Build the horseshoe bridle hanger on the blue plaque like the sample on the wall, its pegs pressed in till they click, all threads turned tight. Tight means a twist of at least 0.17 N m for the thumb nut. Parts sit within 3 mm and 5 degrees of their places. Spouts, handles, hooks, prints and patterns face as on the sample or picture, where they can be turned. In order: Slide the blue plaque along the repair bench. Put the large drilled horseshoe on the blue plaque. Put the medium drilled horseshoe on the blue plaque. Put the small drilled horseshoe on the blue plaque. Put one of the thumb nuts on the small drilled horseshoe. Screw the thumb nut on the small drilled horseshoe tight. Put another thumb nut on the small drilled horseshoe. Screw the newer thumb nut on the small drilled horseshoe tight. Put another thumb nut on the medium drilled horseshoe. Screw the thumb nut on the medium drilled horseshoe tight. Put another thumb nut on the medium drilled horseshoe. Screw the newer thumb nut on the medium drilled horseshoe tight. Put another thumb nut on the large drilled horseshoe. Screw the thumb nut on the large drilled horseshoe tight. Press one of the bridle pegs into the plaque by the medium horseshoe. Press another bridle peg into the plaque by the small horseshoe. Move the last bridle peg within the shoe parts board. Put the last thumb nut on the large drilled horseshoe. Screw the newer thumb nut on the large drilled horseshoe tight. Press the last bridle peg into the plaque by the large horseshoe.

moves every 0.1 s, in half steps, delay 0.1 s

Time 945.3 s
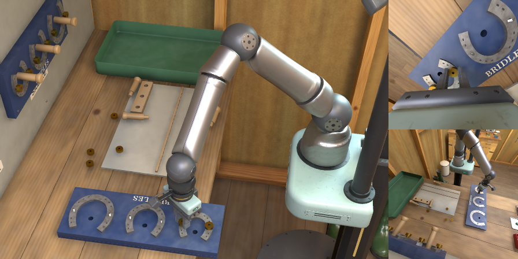C544 R492831502500600500447500585022e531718563

R500502500500604500500
R500500500500608500500
R500500500500608500500
R500502500500608500500
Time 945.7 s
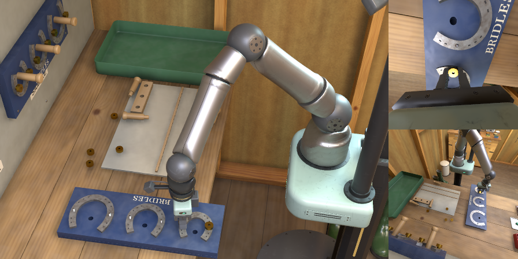C544 R492831502500600500515500599022e535715556

R500500500502608499500
R500500500502608499500
R500500500500608500500e523488461
R500500500500608500500
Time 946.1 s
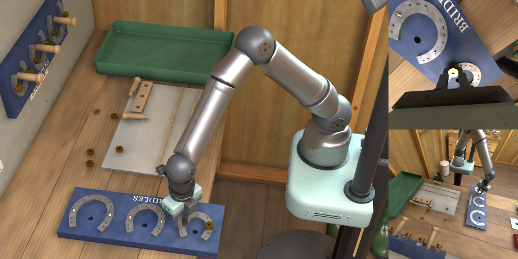C544 R492831502500600500584500555022e540712548

R500500500502608499500
R500500500502608499500
R500500500500608500500
R500500500500606500500
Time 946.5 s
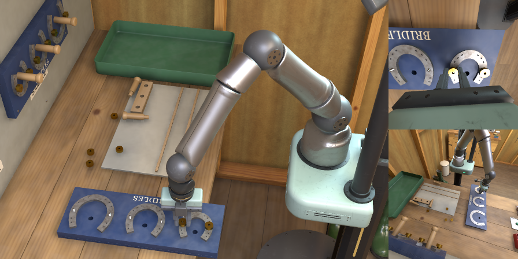C544 R492831502500600500597500474022e544710541

R500500500500606500500
R500500500500608500500
R500500500500608500500
R500500500500608500500
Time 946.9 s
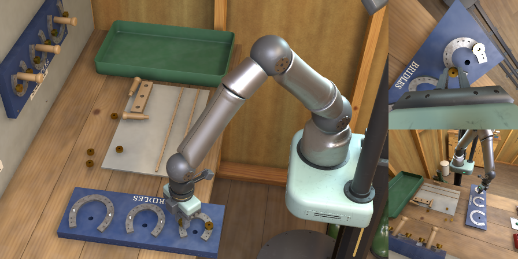C544 R492831502500600500536500407022e548710535

R500500500500608500500
R500500500500608500500
R500500500500608500500
R500500500500608500500
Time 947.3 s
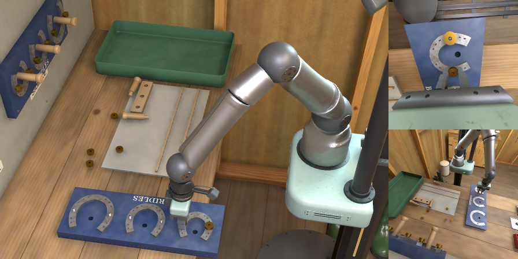C544 R492831502500600500465500406022e552711528

R500500500500608500500
R500500500500608500500
R500500500500608500500
R500500500500608500500e520512460
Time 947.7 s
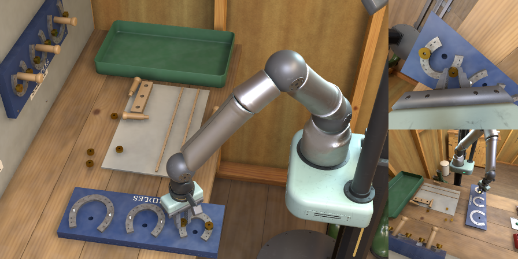C544 R492831502500600500407500464022e556712521

R500500500500608500500
R500500500502608499500
R500500500502606499500
R500500500500602500500
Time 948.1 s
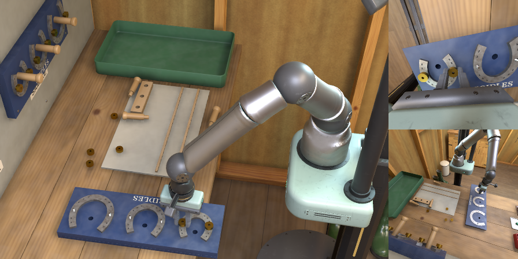C544 R492831502500600500415500553022e561715512

R500500500500576500500
R501500502500544500500
R500500500501520502500
hold
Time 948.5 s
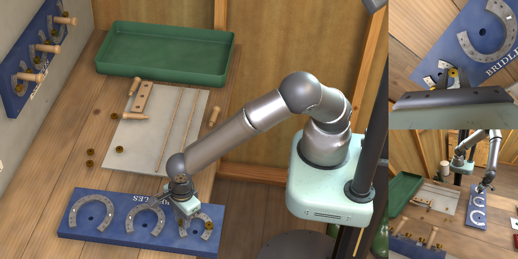C544 R492831502500600500441500581024e563717509

hold
R500500500500502500500
hold
R500500500500516500500
R500500500500542500500
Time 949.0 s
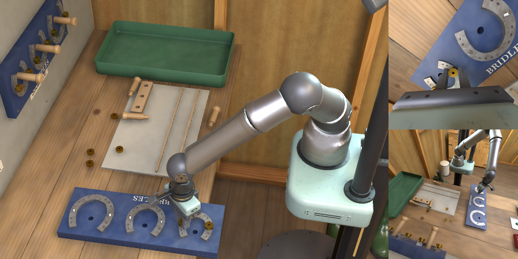C544 R492831502500600500445500583024e563717509

R500500500500550500500
R500500500500536500500
R500500500500518500500
hold
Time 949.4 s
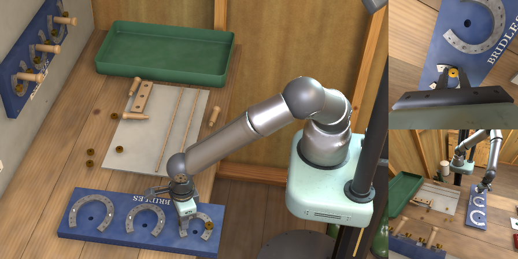C544 R492831502500600500469500595024e564718506

hold
R500500500500500500515
hold
hold
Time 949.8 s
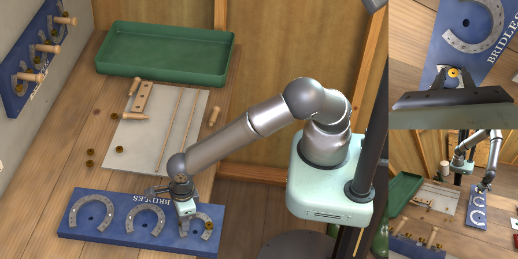C544 R492831502500600500470500595038e564718506

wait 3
R501488502
R497474505
R487462520499500504500
R471458541497498511500
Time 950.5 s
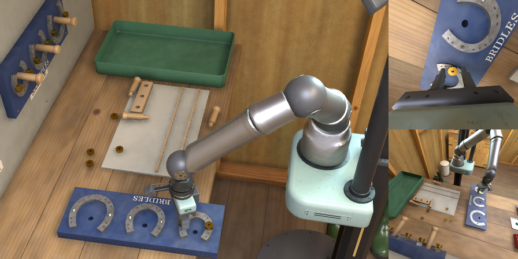C544 R490826504498600500470500595038e565716509

R456472563492498517500
R445490581491498521503
R438498588492498523500
R440498588492498525500
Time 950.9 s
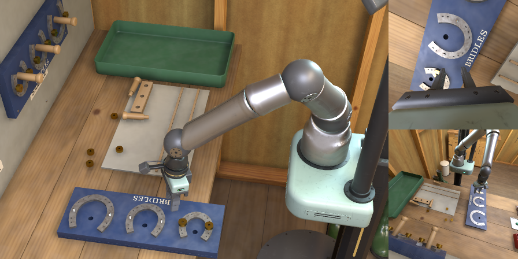C544 R479822520483598493468501595041e561710520

R441498590492496525500
R438498588490496523500
R438498588490498523500
R440498588492498525500e462496578
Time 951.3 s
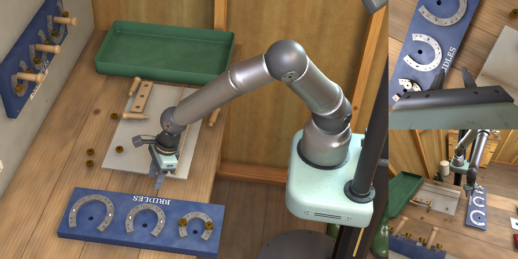C544 R466822538468594486466502594041e551707536

R442496587492496525500e463500580
R440496588492496525500
R439496590492498525500
R440496588492498525500
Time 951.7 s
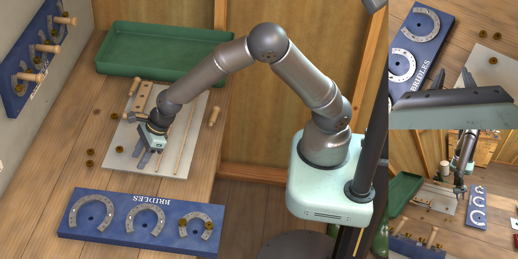C544 R453821558451585480464501593041e543709554

R442496585492496525500
R445502583493496522500
R456520567494498518500e459538540
R469534547495500514500
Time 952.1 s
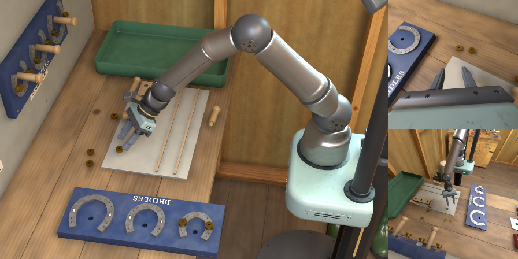C544 R440822576438574474462500592041e534715567

R483534523498500509500
R496528507
R500518500
R500510500
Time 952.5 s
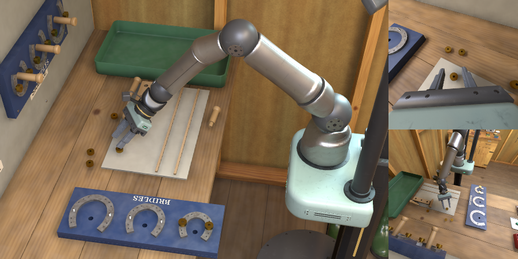C544 R437829581435571473462500592041e529720569

R500504500
hold
hold
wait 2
R499508498
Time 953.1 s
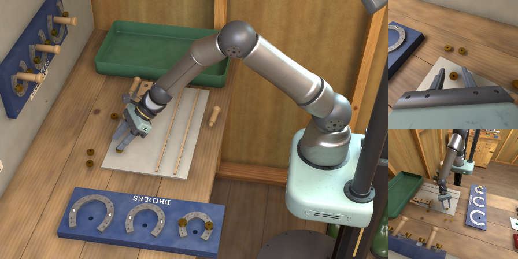C544 R437830581435571473462500592041e529720569

R499518498
R500526500
R502528499
R500524500
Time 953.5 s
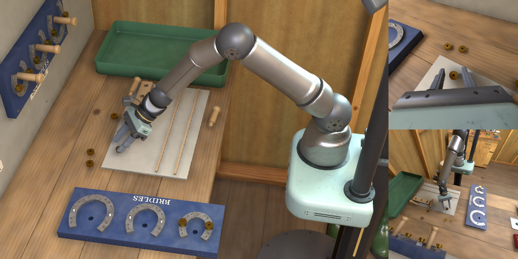C544 R437834581435571473462500592041e527723570

R500516500
R500506500
hold
hold
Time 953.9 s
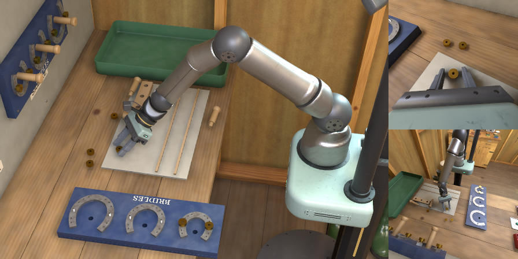C544 R437837581435571473462500592041e525725570

R500500500500500500460
hold
hold
hold
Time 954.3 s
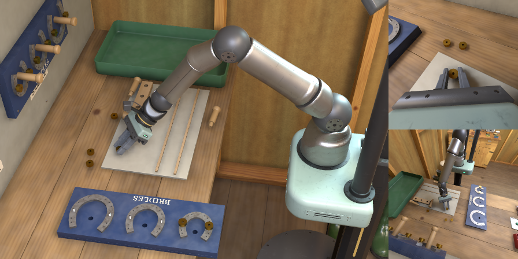C544 R437837581435571473462500592023e525725570

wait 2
R500490500
R501476498
R508458483500496500500
R516450465500492500500
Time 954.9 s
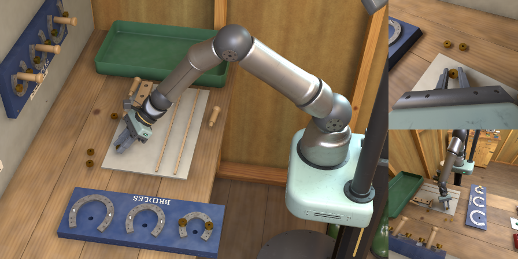C544 R438831579435571472460500592023e528721569

R528464439500488500500
R538484418500484500500
R544494408500482500500
R546496405500480500500e522480467
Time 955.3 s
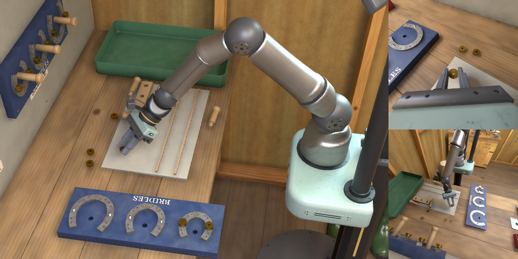C544 R446826563438570465450499587023e535714564

R546496405499480498500e522484465
R546496405498480499500
R546498405500480500500
R546498405500480500500
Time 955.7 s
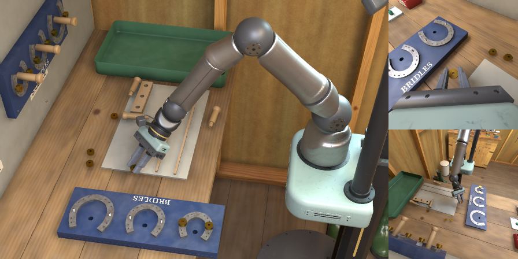C544 R455826544444571457439500579023e540710557

R546498405500480500500
R544496408500480500500
R546498405500480500500
R546498407500482500500
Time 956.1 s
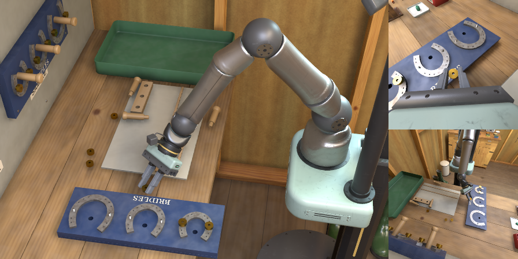C544 R465825523451571449428500569023e544708551

R540496417500484500500
R533496429498484499500
R524500450498488499500
R515500471500494500500
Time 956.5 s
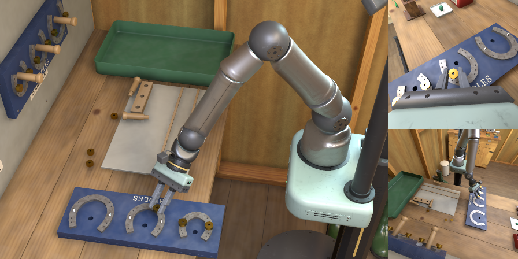C544 R474824506458570443420500560023e547707547

R507502488
R501504498
R500504500
R500502500
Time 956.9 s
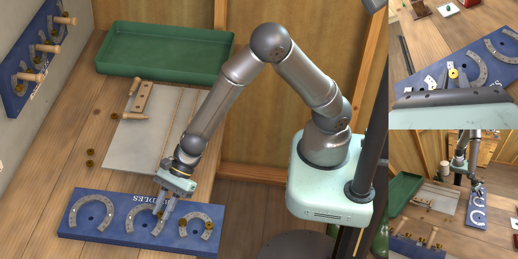C544 R475825503459571442419500558023e547707546

hold
hold
hold
R500504500
R500510500
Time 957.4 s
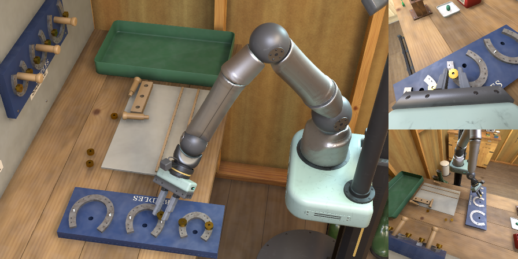C544 R475825503459571442419500558023e547707546

R500512500
R500510500
R500512500
R500514500
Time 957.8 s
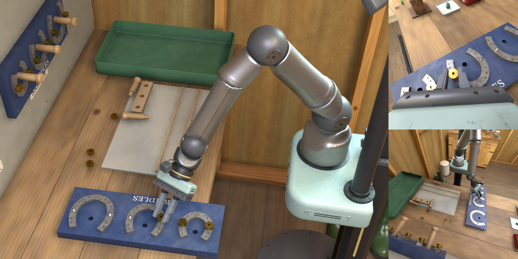C544 R475828503459571443419500558023e545709545

R499510498
hold
R500502500
hold
R500502500500500500511
hold
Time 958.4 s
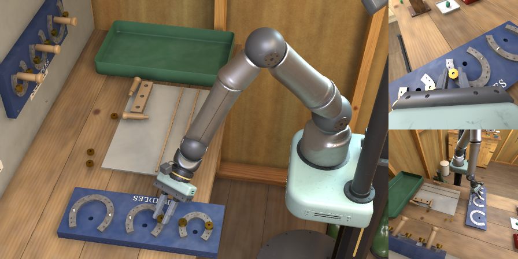C544 R475829503458570442419500558033e544710545

hold
hold
R500500500502500499500
R502500499505500495500
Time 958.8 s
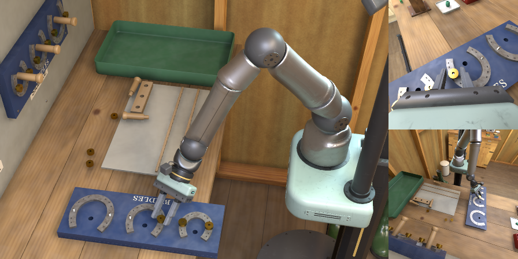C544 R475830503459571443419500558034e544710545

R502500499510500491500
R501502502519500487500e510492497
R500502500526498481500
R500500500528500480500e516498465
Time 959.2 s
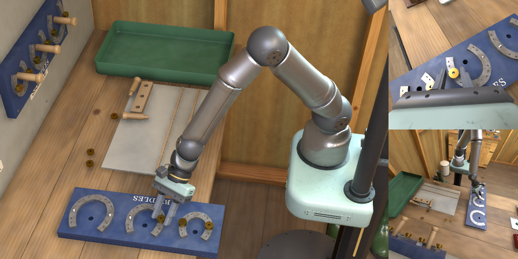C544 R476830503467582453418501558034e546708544

R499500502528502480500
R502502501528500480500
R503504505528500480500
R503502505528500480500
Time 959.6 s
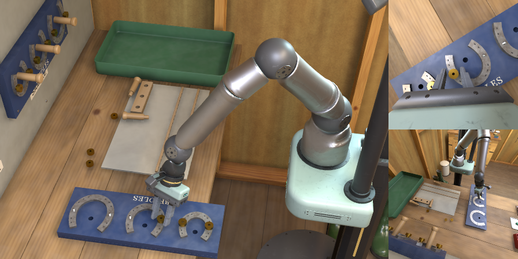C544 R476830504480594471418500558034e551711529

R503502503528500480500
R501504504530502480500
R501504504528502480500
R502502501521500484500
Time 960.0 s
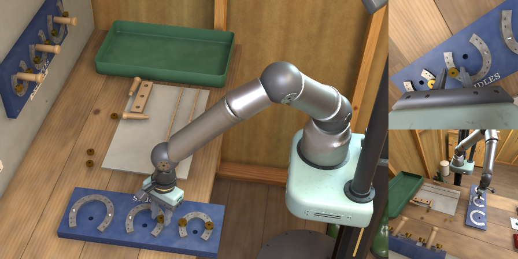C544 R476830504495600493419500558034e552718516

R502500501516492490500
R501500502509456496500
R500502500501418498500
R499500502499400498500
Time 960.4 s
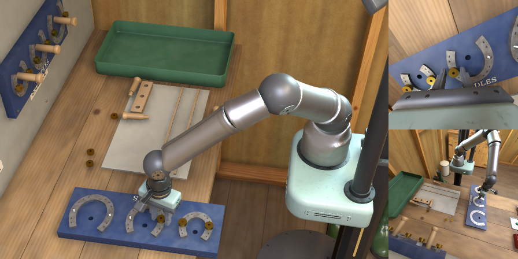C544 R476831505500600500402500519034e550720516

R500500500500396500500
R499500498500398500500
R500498500500398500500
R500500500498398501500
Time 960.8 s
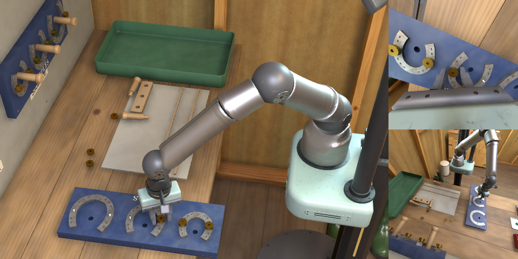C544 R476831504500600501413500451034e546718523

R500500500498398501500
R500500500500398500500
R502500499502396499500
R500500500500396500500
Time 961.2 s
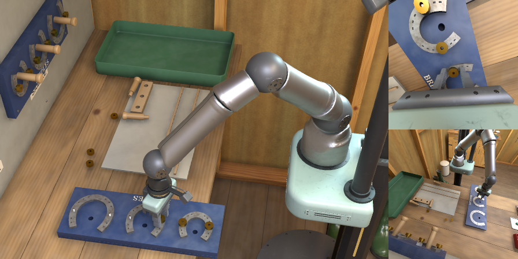C544 R476831505500600500475500403034e543716530

R500500500499398498500
R500500500500398500500e488500524
R500500500500398500500
R500500500500398500500
